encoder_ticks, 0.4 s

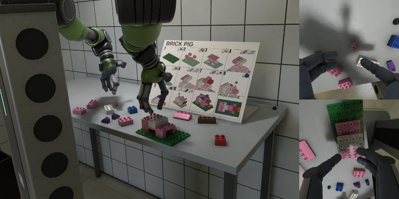R joints -60 -21 98 -36 -58 -111, 257 -16 827, -4 0 -100, -99 -9 4, 33, tips 0 -26 146, 12 24 147, -12 24 147. L joints 39 -13 87 27 -104 43, 282 324 802, -1 0 -100, -13 -99 0, 44, tips 0 31 130, 12 -30 131, -12 -30 131. Torso joints 786. Base. Camera -265 -711 1138, 56 77 -31, 80 -60 -6
1367,1811,3166,1644,1384,780,33,0,-26,146,12,24,147,-12,24,147,2495,1901,3042,2355,862,2540,44,0,31,130,12,-30,131,-12,-30,131,786,0,0,2048

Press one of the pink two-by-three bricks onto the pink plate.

1531,1695,3235,1592,1364,904,33,0,-26,146,12,24,147,-12,25,147,2226,1827,3097,2462,1010,2746,38,0,29,129,12,-28,131,-12,-27,130,786,0,0,2048
